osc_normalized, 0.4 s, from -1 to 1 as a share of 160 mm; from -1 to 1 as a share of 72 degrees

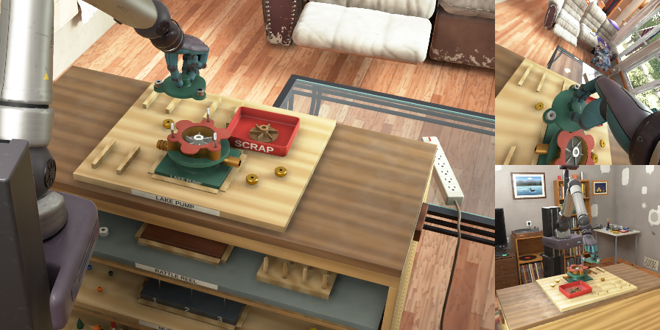R 607 -187 179, 6 -3 -100, 89 -46 7, 17, tips 15 30 124, 25 62 126, 7 62 125, -10 42 56, -22 42 51. Camera -941 -431 1107, 80 5 -60, 9 -100 3

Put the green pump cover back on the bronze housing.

[-0.398, -0.191, -0.030, 0.000, 0.000, 0.000, 0.95, 0.000, 0.000, 0.000, 0.000, 0.000, 0.000, 0.000, 0.000, 0.000, 0.000, 0.000, 0.000, 0.000, 0.000, 0.000]
